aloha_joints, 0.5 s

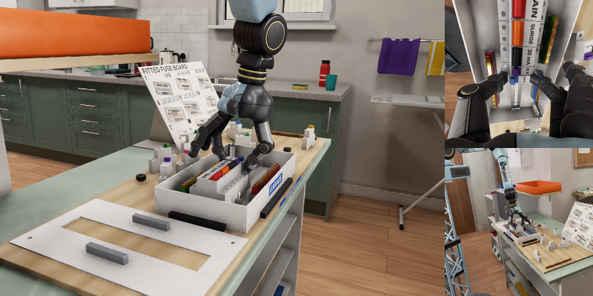R joints -2 79 -26 118 -43 -33 67, 496 -213 94, 14 -8 -99, 87 -47 16, 38, tips 0 -32 175, 30 95 176, 0 30 177, -30 95 176. Torso joints 960. Camera 584 564 352, -7 -96 -29, -100 7 2
[-0.037, 1.380, -0.457, 2.068, -0.748, -0.568, 1.169, 0.25, 0.000, -0.032, 0.175, 0.030, 0.095, 0.176, 0.000, 0.030, 0.177, -0.030, 0.095, 0.176, 0.960]

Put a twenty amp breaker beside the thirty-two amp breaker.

[0.040, 1.371, -0.400, 1.998, -0.891, -0.461, 1.247, 0.15, 0.000, -0.011, 0.168, 0.030, 0.094, 0.176, 0.000, -0.002, 0.165, -0.030, 0.095, 0.176, 0.959]
